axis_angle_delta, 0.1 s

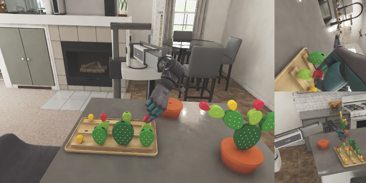R 828 -50 105, -6 -55 -84, 99 -17 4, 2, tips 13 33 121, 17 67 123, 7 32 70, -8 29 65, -17 31 57. Base. Camera 1416 -187 507, -89 12 -43, 13 99 2

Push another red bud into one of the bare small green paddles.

position: 0.0 0.1 2.1; rotation: 1.00 -0.04 0.00 2.4; gripper: 1.6; thumb: 0.2 -1.0 0.1; index: -0.1 0.7 0.0; middle: 0.0 0.1 0.7; ring: -0.1 0.1 0.5; little: -0.1 0.0 0.7
base: 0.0 0.0 0.0
